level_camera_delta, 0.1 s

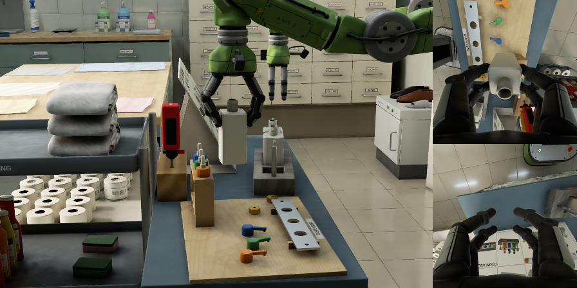R 181 348 1897, 0 100 0, -9 0 -100, 30, tips 18 -23 147, 18 23 147, -18 23 147, -18 -23 147. L 28 278 1248, -1 100 0, -99 -1 -12, 45, tips 18 30 146, 18 -31 146, -18 -31 146, -18 31 146. Base. Camera 519, 0 26 97, 100 1 0

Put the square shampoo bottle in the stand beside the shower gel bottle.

R500500500500500500501t500499501i500501500m500500500r500499500 L536483549500504499486t500473490i500539483m500538484r500462484 B500500500
